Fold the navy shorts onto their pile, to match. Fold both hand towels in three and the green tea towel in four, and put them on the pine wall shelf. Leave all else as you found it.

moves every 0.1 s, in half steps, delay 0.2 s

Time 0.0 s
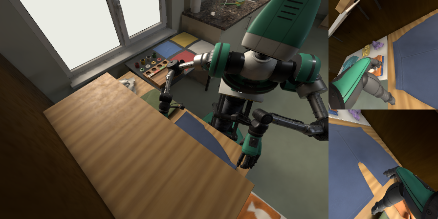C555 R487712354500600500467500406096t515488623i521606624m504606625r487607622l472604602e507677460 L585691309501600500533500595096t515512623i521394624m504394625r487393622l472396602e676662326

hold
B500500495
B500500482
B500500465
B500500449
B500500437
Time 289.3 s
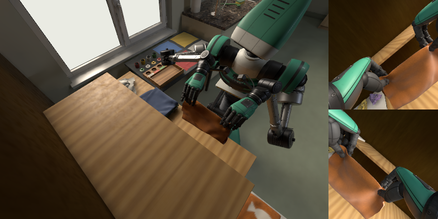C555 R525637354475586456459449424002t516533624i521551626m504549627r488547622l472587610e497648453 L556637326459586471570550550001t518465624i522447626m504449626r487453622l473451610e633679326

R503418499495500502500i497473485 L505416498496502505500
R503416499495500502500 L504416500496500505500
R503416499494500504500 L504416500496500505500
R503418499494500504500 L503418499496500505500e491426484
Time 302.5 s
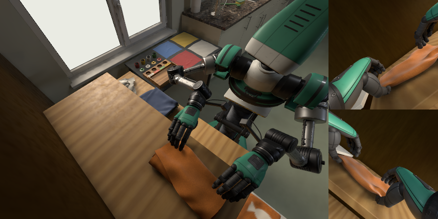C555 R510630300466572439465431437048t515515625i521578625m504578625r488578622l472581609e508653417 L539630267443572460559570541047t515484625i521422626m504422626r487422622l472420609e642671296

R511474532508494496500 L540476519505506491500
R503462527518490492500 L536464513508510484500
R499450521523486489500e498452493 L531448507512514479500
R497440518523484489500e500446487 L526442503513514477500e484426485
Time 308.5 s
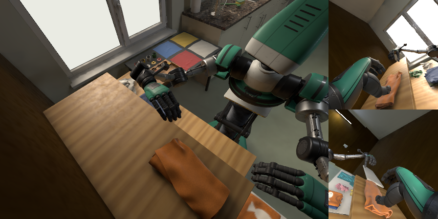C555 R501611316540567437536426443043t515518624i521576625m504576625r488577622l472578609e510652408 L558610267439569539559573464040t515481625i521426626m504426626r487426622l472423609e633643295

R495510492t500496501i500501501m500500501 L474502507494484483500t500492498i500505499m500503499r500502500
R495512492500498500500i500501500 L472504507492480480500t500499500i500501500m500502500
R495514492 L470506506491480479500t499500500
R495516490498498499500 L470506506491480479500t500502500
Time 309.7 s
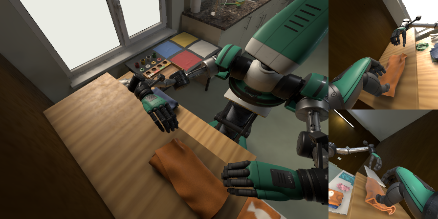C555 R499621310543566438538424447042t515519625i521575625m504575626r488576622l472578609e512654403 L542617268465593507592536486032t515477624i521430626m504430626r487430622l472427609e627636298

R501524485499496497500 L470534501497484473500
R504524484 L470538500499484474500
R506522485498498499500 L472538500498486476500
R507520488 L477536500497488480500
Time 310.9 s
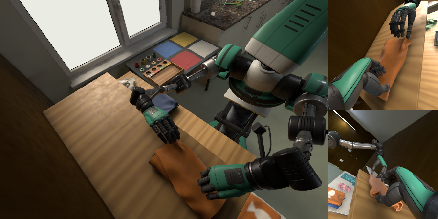C555 R501630305546564439539423449042t515519625i521575625m504575626r488576622l472578609e515657400 L532630268495600500600505504032t515477624i521430626m504430626r487430622l472427609e617625308

hold
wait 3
L500502500
L500504500
L502506501
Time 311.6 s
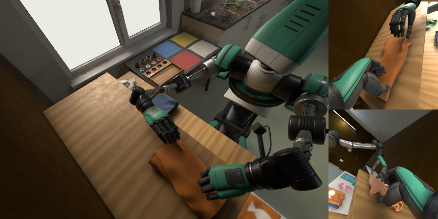C555 R501630305546564439539423449042t515519625i521575625m504575626r488576622l472578609e515657400 L532631268495600500600505504032t515477624i521430626m504430626r487430622l472427609e617625308

L502506501
L502508501
L500510500
L500510500
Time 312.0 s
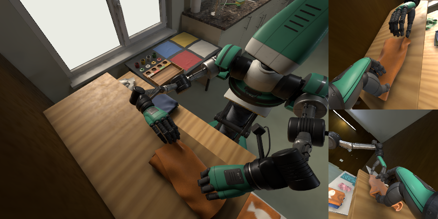C555 R501630305546564439539423449042t515519625i521575625m504575626r488576622l472578609e515657400 L532632268495600500600505504032t515477624i521430626m504430626r487430622l472427609e617627307

L500508500
L502510501
L502510501
L502510501r500500499
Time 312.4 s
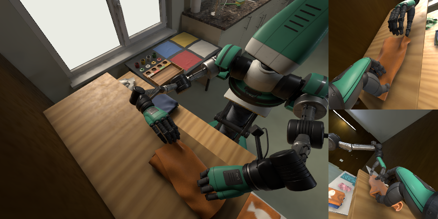C555 R501630305546564439539423449042t515519625i521575625m504575626r488576622l472578609e515657400 L532634268495600500600505504032t515477624i521430626m504430626r487429622l472427609e618630306

L500498500
L500496500
hold
hold
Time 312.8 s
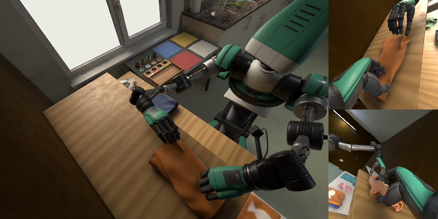C555 R501630305546564439539423449042t515519625i521575625m504575626r488576622l472578609e515657400 L532634268494600500600506504032t515477624i521430626m504430625r487429621l472427609e618630306

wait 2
R503498497
R509500493 Lr500501501
R513500488 Lm500500499
R516500485
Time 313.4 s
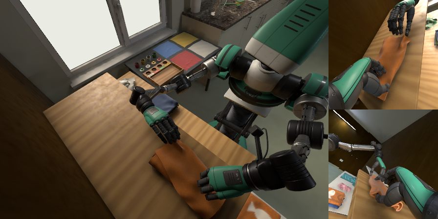C555 R502630304546564439539423449042t515519625i521575625m504575626r488576622l472578609e515657400 L532634268495600500600505504032t515477624i521430626m504430625r487429622l472427609e618630306

R519498484
R520500482
R517500483 Lm501500501
R515500484
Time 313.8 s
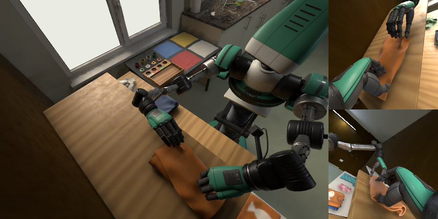C555 R505630301546564439539423449042t515518625i521575625m504575626r488576622l472578609e516658398 L532634268495600500600505504032t515477624i521430626m504430624r487430622l472427609e618630306

R512498485
R509498488 Lr500500499
R502494488500504500500
R499488487500510500500 Lm499500500
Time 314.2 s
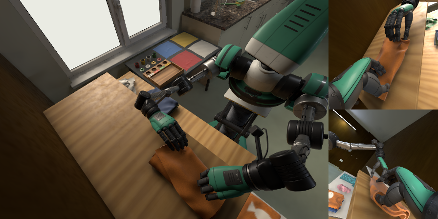C555 R508630298546564439539423449042t515518625i521575625m504575626r488576622l472578609e517658396 L532634268495600500600505504032t515477624i521430626m505430625r487430622l472427609e618630306

R495486485500512500500
R490488486500514500500
R486490486500514500500
R483494487500514500500
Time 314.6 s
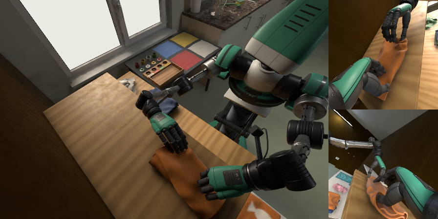C555 R506627295542564436535423446042t515518625i521575625m504575626r488576622l472578609e517657396 L532634268495600500600505504032t515477624i521430626m504430625r487430621l472427609e618630306

R483494487500512500500
R481496487500512500500
R483496487500514500500 Lr501500501
R483496489500514500500
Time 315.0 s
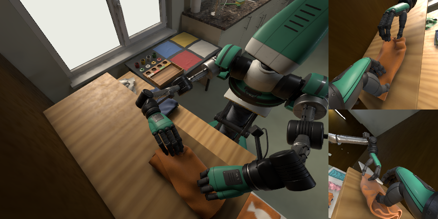C555 R502626292536564432530424443042t515518625i521575625m504575626r488576622l472578609e517656396 L532634268495600500600505504032t515477624i521430626m504430625r487430621l472427609e618630306

R482494491500514500500
R480494490498514499500
R483494489500514500500
R483496489500514500500 Lm500500501r499500500
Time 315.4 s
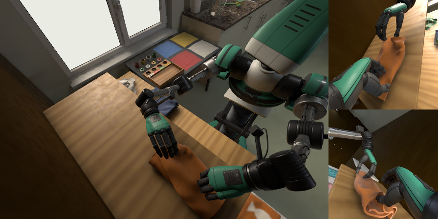C555 R498625290528564429523423440042t515518625i521575625m504575626r488576622l472578609e516656397 L532634268495600500600505504032t515477624i521430626m504430625r488430622l472427609e618630306

R485494490500514500500
R486496493500512500500
R489496494499508502500 Lr500500499
R493498495500506500500
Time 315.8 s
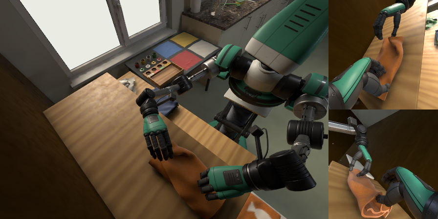C555 R495625288523564427519424438042t515518625i521575625m504575626r488576622l472578609e516656397 L532634268495600500600505504032t515477624i521430626m504430626r487430622l472427609e618630306

R497500497500504500500
Lm500500499
hold
hold
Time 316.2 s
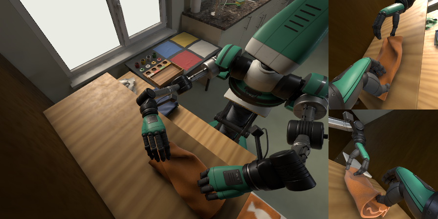C555 R494624287520564426517423438042t515518625i521575625m504575626r488576622l472578609e516656397 L532634268495600500600505504032t515477624i521430626m504430625r488430621l472427609e618630306

Lm501500500
Lr500500501
Rt500506500i500496501m500494500r500495500l500494500
R502502501
R502504501i500495500m500494500r500495500l500494500
R502504501t499505500i500493500m500494500r500495500l500495500 Lm499500500
R502504501t499505500i500493500m500494500r500494500l500495500 Lr499500500
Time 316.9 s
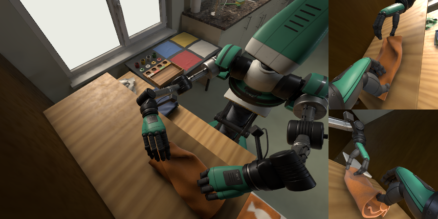C555 R494625287520564426517423438032t516524625i521571626m504570626r488571622l472572609e516656397 L532634268495600500600505504032t515477624i521430626m505430625r488430622l472427609e618630306

R502504501t500505500i500494500m500494500r500494500l500495500
R502504501t500505500i500493500m500494500r500494500l500495500 Lm500500501
R503504499t500505500i500493500m500494500r500494500l500495500
R503506499t500505500i500493500m500494500r500494500l501495500
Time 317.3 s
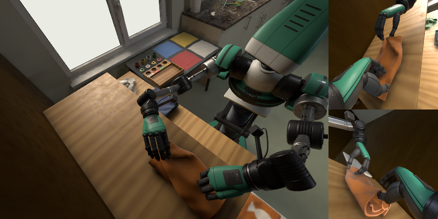C555 R494626288520564426517423438019t515529625i521563626m504563626r488564622l472566609e516657398 L532634268495600500600505504032t515477624i521430626m504430625r487430622l472427609e618630306

Rt500505499i500493499m500494499r500494500l501495500
R502504501t500505499i500493499m500494499r500494500l500495500 Lr501500499
R504504501t500505500i500494500m500494500r500494500l500496500
Ri500495500m500495500r500494500l500496500
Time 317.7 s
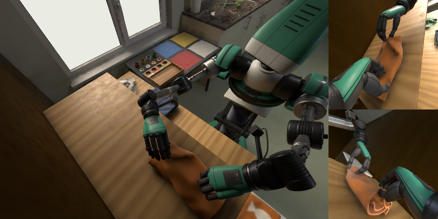C555 R495627287520564426517423438005t515535624i521555625m504555625r488557622l473560609e516658398 L532634268495600500600505504032t515477624i521430626m504430626r487430622l472427609e618630306

R502504501t500504500i500494499m500495500r500494500l500495500 Lm500499500
R502504501t500507499i500494498m500494499r500494499l500495500
R503506499t500508499l500495500 Lm500499499r500500501
Rt502520493i499488496m500495497l500495500
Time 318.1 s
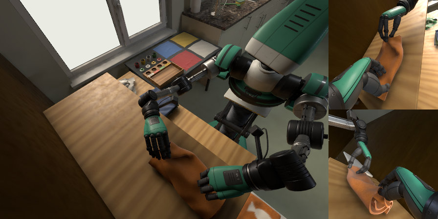C555 R495628288520564426517423438001t515536625i521552626m504551626r488550622l472554609e516659398 L532634268495600500600505504032t515477624i521430626m504430626r488429621l472427609e618630306

Rt504536483i497479491m501490494r500499500
Rt507547471i496471485m502485491
Rm502486492
Rt506545472 Lm500500501
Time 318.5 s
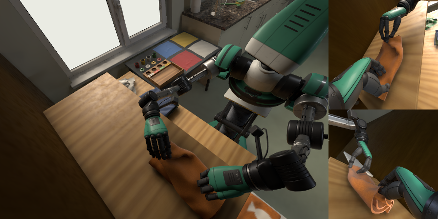C555 R495628287520564426517423438000t516539625i522550626m504549625r488547621l472549609e516659398 L532634268495600500600505504032t515477624i521430626m504430625r488429622l472427609e618630306

Rm502488493 Lr499500500
Rt506545472i496473485
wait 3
R502498501 L504492500t500505500i500494500m500493500r500493500l500494500
R502494501e495492507 L509484499t500510500i500490500m500487500r500487499l500490500
R504490501502500501500e496488505 L513470499499500502500m500486500r501486499l500492500
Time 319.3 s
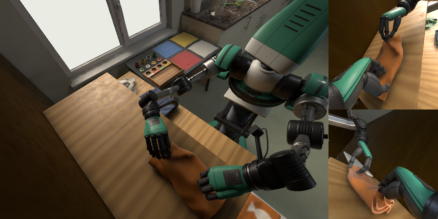C555 R495628287520564426517423438000t516541624i522551626m504548625r488547621l472549609e516659398 L532634268495600500600505504032t515477624i521430626m504430625r487429622l472427609e618629306

R504484501504500501500 L520462499500502504500m500493500r501493500l500495500
R509480499504500501500 L526458499500502504500m500500499r501500500
R509476499504502501500 L533460497500500504500m500503500r500503500
R509474499506502502500 L537466497500500506500
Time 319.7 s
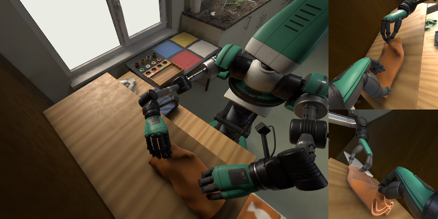C555 R496625287520566427518425437000t516541624i522551626m504547625r488547621l472549609e515656398 L536627268493600500600507503053t515486624i521420626m504417625r488417621l472417609e620627305

R509470499507500503500 L539472498499502508500
R511470498507500503500 L540476500501504509500
R511468500508500501500 L544478502501504509500
R511466500508500501500 L546480502501504509500
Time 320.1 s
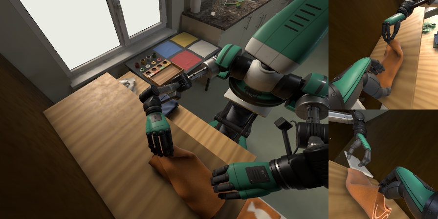C555 R498621287519569430518427434000t516541624i522551626m504547625r488547621l472549609e515651397 L542621267488599499599512503052t515487624i521420626m504419625r488419621l472417609e625630301

R511462500507500503500 L548482503501502509500
R511462498507500503500 L551482506501504509500
R511460498507500503500 L553484507501504509500
R513458499507500503500 L555484506501504509500
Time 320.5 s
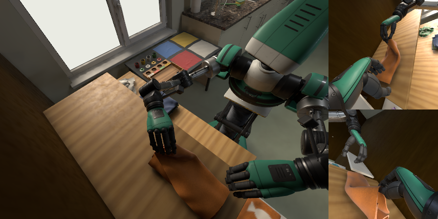C555 R500614287518573434519431430000t516541624i522551626m504547625r488547621l472549609e517644395 L551617268481598500598519501052t515487624i521420626m504420625r488419621l472417609e631636296

R513456499507500503500 L557488507502502507500
R513454500508500501500 L560488510502502507500
R515452499508500501500 L562488510501504509500
R513450499507502503500 L566490512501504509500e547526483
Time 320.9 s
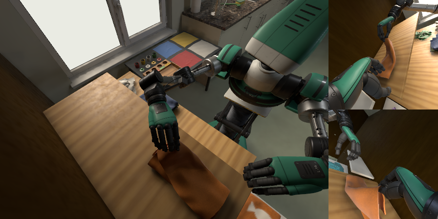C555 R502606287517577438520436426000t516541624i522551626m504547625r488547621l472549609e519634391 L562614269475597500597525499052t515487624i521420626m504420625r488419621l472417609e638642293

R514450497507502503500 L566494512501504509500e558520481
R513452499506500502500 L564496511500504506500e557518485
R513454499504500501500 L556496510500502506500e551514489
R509464499504500501500 L543498510500502504500e543510493
